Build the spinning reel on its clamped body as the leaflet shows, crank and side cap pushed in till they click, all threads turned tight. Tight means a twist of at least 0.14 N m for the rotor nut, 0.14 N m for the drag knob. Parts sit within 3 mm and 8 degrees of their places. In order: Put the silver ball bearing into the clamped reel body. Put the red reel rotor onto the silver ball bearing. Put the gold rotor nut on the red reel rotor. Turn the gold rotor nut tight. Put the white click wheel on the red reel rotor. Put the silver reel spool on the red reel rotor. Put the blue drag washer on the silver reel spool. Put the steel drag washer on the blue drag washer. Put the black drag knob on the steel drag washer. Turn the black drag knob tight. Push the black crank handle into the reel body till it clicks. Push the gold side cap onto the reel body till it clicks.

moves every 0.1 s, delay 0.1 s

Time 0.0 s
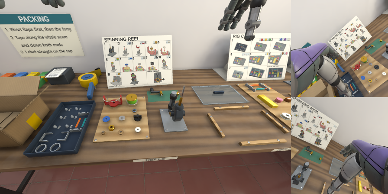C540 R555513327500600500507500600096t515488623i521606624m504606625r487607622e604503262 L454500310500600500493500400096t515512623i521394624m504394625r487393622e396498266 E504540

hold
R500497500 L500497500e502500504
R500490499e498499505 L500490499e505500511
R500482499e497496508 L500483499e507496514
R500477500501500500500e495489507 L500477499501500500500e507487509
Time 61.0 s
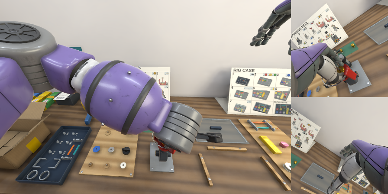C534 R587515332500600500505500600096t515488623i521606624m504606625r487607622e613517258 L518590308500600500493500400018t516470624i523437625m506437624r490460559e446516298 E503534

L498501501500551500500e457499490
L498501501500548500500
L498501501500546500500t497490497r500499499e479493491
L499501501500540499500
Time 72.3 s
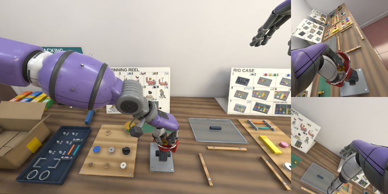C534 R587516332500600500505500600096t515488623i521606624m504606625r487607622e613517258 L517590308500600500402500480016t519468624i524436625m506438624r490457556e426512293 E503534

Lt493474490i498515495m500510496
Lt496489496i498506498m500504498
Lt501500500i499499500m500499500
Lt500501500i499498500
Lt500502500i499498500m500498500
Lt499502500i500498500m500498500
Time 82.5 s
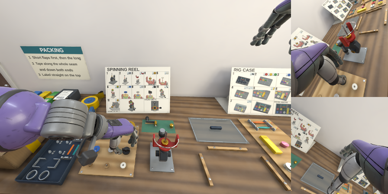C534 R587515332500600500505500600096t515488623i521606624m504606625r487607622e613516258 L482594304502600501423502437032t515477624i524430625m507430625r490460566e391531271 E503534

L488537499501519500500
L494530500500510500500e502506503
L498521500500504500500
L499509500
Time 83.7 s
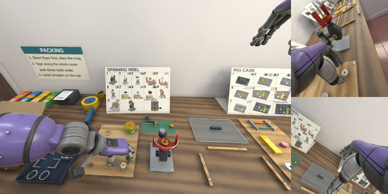C534 R587515332500600500505500600096t515488623i521606624m504606625r487607622e613517258 L477619304503600501408503461033t515477624i524430625m507429625r490460566e390540270 E503534

L500510500
L500505500
hold
hold
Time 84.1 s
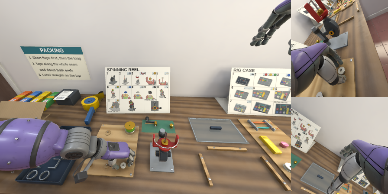C534 R587515332500600500505500600096t515488623i521606624m504606625r487607622e613517258 L477623304503600501408503461033t515477624i524430625m507429625r490460566e391542271 E503534

Lt500497500i500502500m500502500
Lt500492500i500508500m500508500
Lt500489500i500511500m500511500
Lt500497500i500501500m499501500r500500499
Lt501495498i499501499m499501499r500500497
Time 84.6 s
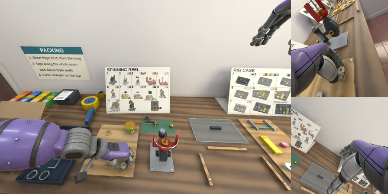C534 R587515332500600500505500600096t515488623i521606624m504606625r487607622e613517258 L477623304503600501408503461019t515470625i524437626m507437625r490460566e391542271 E503534

Lt501495498
Lt501493498i500504499m500504499r500500497
Lt500495500i500503500m500503500r500500497
hold
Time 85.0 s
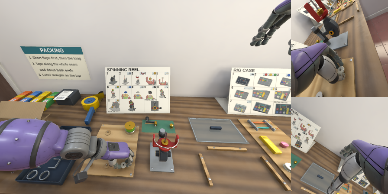C534 R587515332500600500505500600096t515488623i521606624m504606625r487607622e613517258 L477623304503600501408503461018t515469624i524436625m506436625r490460563e391542271 E503534

Lr500499498
Lt500495499
L500499500
L500494500
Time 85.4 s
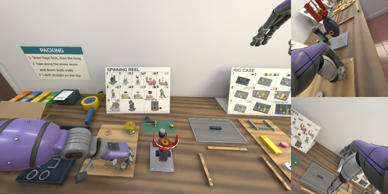C534 R587515332500600500505500600096t515488623i521606624m504606625r487607622e613517258 L477623304503600501408503461018t515470625i524436625m506436625r490459561e391542271 E503534

L500487500
L501477500500498500500
L504468500500495500500e497485497
L508462501499490500500
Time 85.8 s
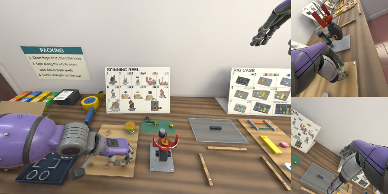C534 R587515332500600500505500600096t515488623i521606624m504606625r487607622e613517258 L478616304503600502409503459018t515469625i524436625m506436625r490459561e390540270 E503534

L511457502499485500500
L512453501500483500500t500494498m500503499
L512453501500483500500r500500499
L513453502500483500500i500503499e511478511
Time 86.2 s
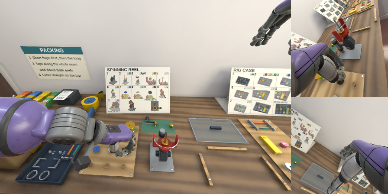C534 R587515332500600500505500600096t515488623i521606624m504606625r487607622e613517258 L482596304502600502420503440018t515469624i524436625m506436625r490459561e390534270 E503534

L514455502500483500500t501494499r500499499
L516460501500483500500
L519466501500483500500
L524475503500484501500
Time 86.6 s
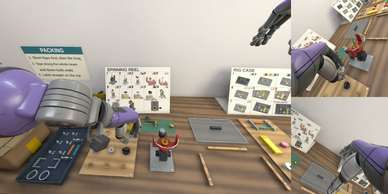C534 R587515332500600500505500600096t515488623i521606624m504606625r487607622e613517258 L490576305502600502441503420018t515469625i524436625m506436625r490458559e398522278 E503534

L529483504500483500500e541477527
L533492503500483500500
L536498503500483500500
L538501504500483500500
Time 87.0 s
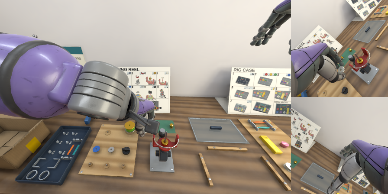C534 R587515332500600500505500600096t515488623i521606624m504606625r487607622e613516258 L501571306501600503460503408018t515469625i524436625m506436625r490458559e412515287 E503534

L537503504500485500500
L530503503501490500500
L522503502501495500500
L512502501e514499503
